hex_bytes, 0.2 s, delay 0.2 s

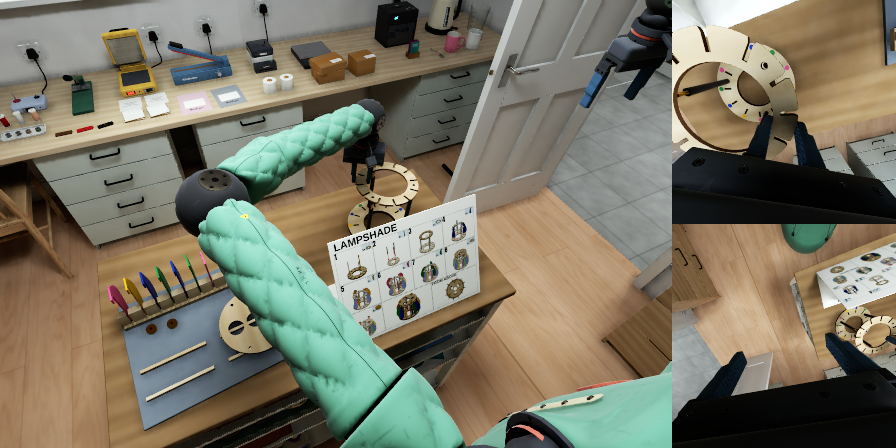R 600 435 746, 0 100 0, -95 0 -31, 110. L 99 772 837, 0 100 0, -99 0 10, 31. Base. Camera 970, 2 76 65, 100 -3 0

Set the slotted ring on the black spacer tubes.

8008008008008008000007F97FD85A800800800D13800800800
